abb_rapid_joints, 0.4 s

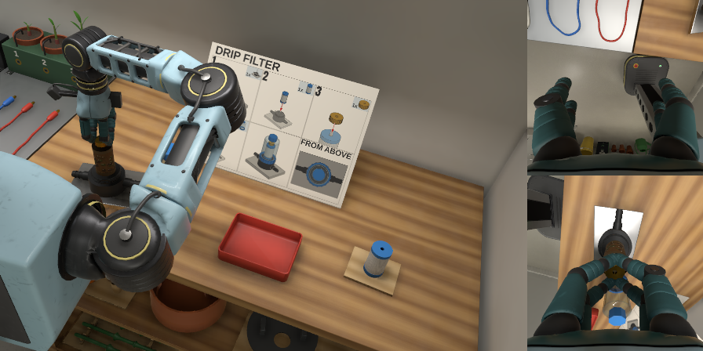R joints 108 12 -103 88 108 -82 60, 445 20 160, 0 0 -100, 97 24 0, 0, tips 19 -2 129, 19 5 130, -19 6 130, -19 -6 130. L joints 39 114 -17 138 -60 92 -53, 287 330 234, 0 0 -100, 0 -100 0, 112, tips 19 66 131, 19 -66 131, -19 -66 131, -19 66 131. Torso joints 626. Base. Camera -304 -441 896, 71 9 -69, 23 -97 11
T_ROB_R: MoveAbsJ [108.4,11.6,-102.6,88.4,108.4,-82.0,59.7], vmax, fine, tool0;
T_ROB_R: g_MoveTo 0.0;
T_ROB_R: Set_thumb [19.3,-1.9,129.0];
T_ROB_R: Set_index [18.6,4.5,130.3];
T_ROB_R: Set_middle [-18.6,6.1,129.8];
T_ROB_R: Set_ring [-18.6,-6.1,130.1];
T_ROB_L: MoveAbsJ [38.8,114.1,-17.0,137.7,-59.8,91.5,-53.4], vmax, fine, tool0;
T_ROB_L: g_MoveTo 111.7;
T_ROB_L: Set_thumb [18.6,66.1,131.0];
T_ROB_L: Set_index [18.6,-66.1,131.0];
T_ROB_L: Set_middle [-18.6,-66.1,131.0];
T_ROB_L: Set_ring [-18.6,66.1,131.0];
Set_torso [625.8];
Set_base [0.0,0.0,0.0];

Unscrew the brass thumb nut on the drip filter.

T_ROB_R: MoveAbsJ [104.4,12.1,-98.2,88.3,104.3,-85.5,1.0], vmax, fine, tool0;
T_ROB_R: Set_thumb [18.3,4.9,126.3];
T_ROB_R: Set_index [18.6,-9.4,122.3];
T_ROB_R: Set_middle [-18.6,-6.3,123.9];
T_ROB_R: Set_ring [-18.6,7.8,123.0];
T_ROB_L: MoveAbsJ [38.8,114.1,-17.2,137.8,-60.0,91.3,-53.4], vmax, fine, tool0;
Set_torso [627.1];
Set_base [-0.1,-0.1,0.0];
